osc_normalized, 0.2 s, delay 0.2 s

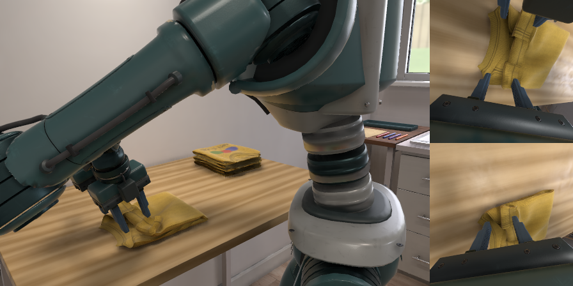R 486 -34 856, -22 -26 -94, -42 -85 33, 46. L 381 27 856, -6 -33 -94, -43 -84 32, 46. Base. Camera -41 590 1186, 37 -90 -23, -93 -37 -2

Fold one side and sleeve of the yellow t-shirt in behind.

[0.002, 0.014, 0.091, 0.077, -0.038, 0.001, 0.16, 0.003, 0.010, 0.092, 0.075, -0.036, 0.001, 0.16, 0.000, 0.000, 0.000]
